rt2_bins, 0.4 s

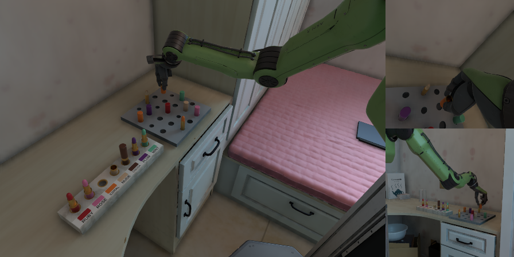R 544 -504 102, 0 0 -100, 46 -89 0, 12, tips 15 32 124, 24 59 125, 6 60 125, -10 41 60. Camera 370 276 601, 5 -74 -67, -99 -12 6

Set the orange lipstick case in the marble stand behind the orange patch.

0 143 204 150 129 129 186 255 128 131 126 128 127 127 128 127 128 128 129 127
